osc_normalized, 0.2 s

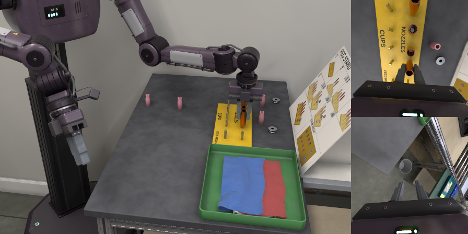R 574 -193 1003, 53 0 -85, 85 0 53, 31. L 547 421 892, 0 0 -100, 75 66 0, 21. Base. Camera 1357 -510 1604, -68 53 -51, 62 79 -1

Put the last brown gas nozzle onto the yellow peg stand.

[0.000, 0.000, 0.000, 0.000, 0.000, 0.000, 0.43, -0.002, 0.001, -0.035, 0.000, 0.000, 0.000, 0.69, 0.000, 0.000, 0.000]
